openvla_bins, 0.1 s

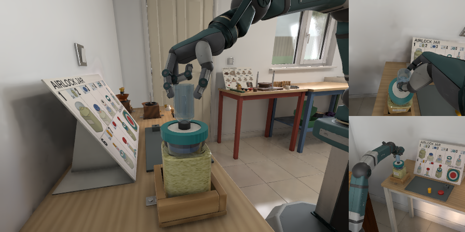R 18 -46 300, -13 96 -25, -97 -7 24, 22, tips 16 21 125, 14 72 126, 6 45 63. Camera 267, -4 -96 -28

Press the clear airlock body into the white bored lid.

128 128 128 128 128 128 82 128 121 127 128 134 128 128 127 130
